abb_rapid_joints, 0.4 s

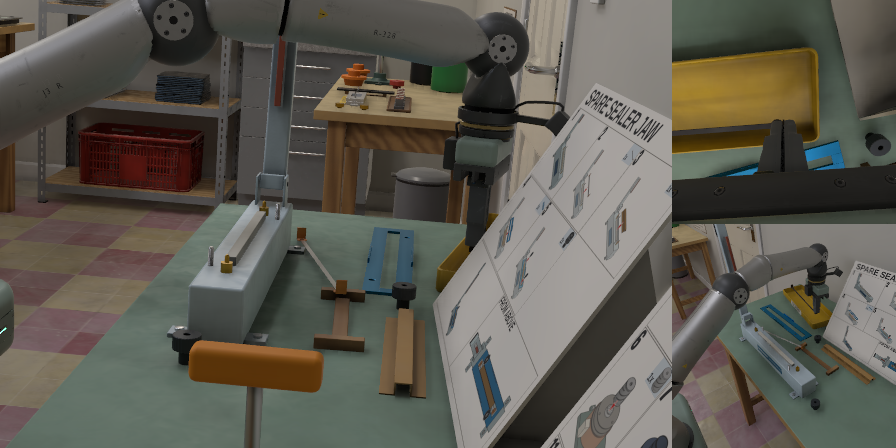R joints -13 53 -4 44 3 83 24, 717 132 67, 0 0 -100, -24 -97 0, 1. Torso joints 368. Base. Camera 624 -1092 360, -6 97 -23, 99 8 7
MoveAbsJ [-12.5,53.3,-4.0,43.6,3.2,83.0,23.7], vmax, fine, tool0;
g_MoveTo 0.9;
Set_torso [368.4];
Set_base [0.0,0.0,0.0];

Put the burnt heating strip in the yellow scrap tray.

MoveAbsJ [-12.6,53.6,-4.0,43.0,3.5,83.3,24.4], vmax, fine, tool0;
g_MoveTo 0.5;
